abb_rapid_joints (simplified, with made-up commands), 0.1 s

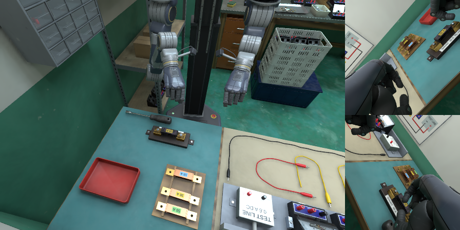R joints 27 20 -43 131 11 -96 3, 428 -112 125, 21 -1 -98, 91 38 19, 6, tips 17 32 106, 18 62 108, 6 43 74, -10 40 66, -21 39 60. L joints -5 16 -13 130 2 -97 -3, 429 92 125, 21 0 -98, -91 37 -20, 6, tips 18 -32 106, 18 -62 108, 6 -43 74, -10 -40 66, -21 -39 59. Torso joints 521. Base. Camera 932 -79 633, -64 -7 -77, -10 99 0
T_ROB_R: MoveAbsJ [27.0,19.9,-42.7,131.2,11.4,-96.4,2.7], v10, fine, tool0;
T_ROB_R: g_MoveTo 6.2;
T_ROB_R: Set_thumb [17.4,31.6,106.4];
T_ROB_R: Set_index [17.9,62.2,108.1];
T_ROB_R: Set_middle [6.4,43.4,74.4];
T_ROB_R: Set_ring [-9.8,40.1,66.2];
T_ROB_R: Set_little [-21.4,39.1,59.7];
T_ROB_L: MoveAbsJ [-5.0,16.1,-13.3,130.1,2.1,-97.2,-2.9], v10, fine, tool0;
T_ROB_L: g_MoveTo 5.6;
T_ROB_L: Set_thumb [17.9,-32.0,106.1];
T_ROB_L: Set_index [17.9,-61.8,107.9];
T_ROB_L: Set_middle [6.4,-43.3,74.3];
T_ROB_L: Set_ring [-9.6,-40.2,65.6];
T_ROB_L: Set_little [-21.4,-39.1,59.2];
Set_torso [521.4];
Set_base [0.0,0.0,0.0];

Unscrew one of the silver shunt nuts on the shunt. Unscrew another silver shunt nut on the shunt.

T_ROB_R: MoveAbsJ [27.0,19.7,-42.9,131.7,11.2,-96.7,2.8], v400, fine, tool0;
T_ROB_R: g_MoveTo 6.0;
T_ROB_R: Set_thumb [18.1,31.1,106.2];
T_ROB_R: Set_index [17.4,62.0,108.3];
T_ROB_R: Set_middle [5.8,43.4,73.7];
T_ROB_R: Set_ring [-9.9,40.0,66.3];
T_ROB_R: Set_little [-21.3,39.1,59.8];
T_ROB_L: MoveAbsJ [-5.0,15.9,-13.3,130.6,2.0,-97.3,-2.9], v500, fine, tool0;
T_ROB_L: g_MoveTo 6.0;
T_ROB_L: Set_thumb [18.0,-31.6,106.6];
T_ROB_L: Set_index [17.9,-62.0,107.9];
T_ROB_L: Set_middle [6.3,-43.3,74.4];
T_ROB_L: Set_ring [-9.6,-40.2,65.7];
T_ROB_L: Set_little [-21.3,-39.1,59.3];
Set_base [43.4,-25.8,-4.7];
